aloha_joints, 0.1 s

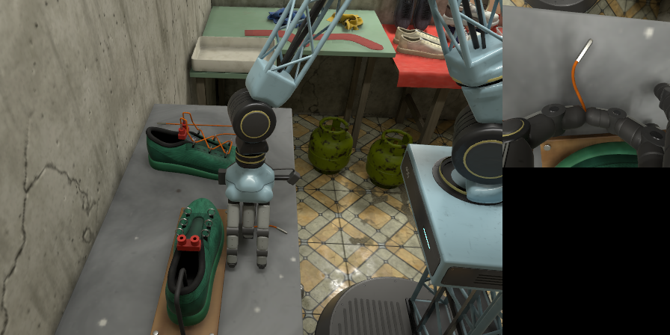R joints 18 24 31 129 -7 29 -77, 539 113 13, -1 14 -99, -6 99 14, 0, tips 0 -12 158, 30 95 176, 0 8 160, -30 94 176. Torso joints 523. Camera 481 700 701, 7 -75 -65, -99 -10 1
[0.314, 0.416, 0.534, 2.250, -0.127, 0.514, -1.340, 0.00, 0.000, -0.012, 0.158, 0.030, 0.095, 0.176, 0.000, 0.008, 0.160, -0.030, 0.094, 0.176, 0.523]

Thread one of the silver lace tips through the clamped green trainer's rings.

[0.311, 0.416, 0.532, 2.249, -0.128, 0.513, -1.338, 0.00, 0.000, -0.010, 0.156, 0.030, 0.099, 0.174, 0.000, 0.003, 0.156, -0.030, 0.098, 0.174, 0.523]
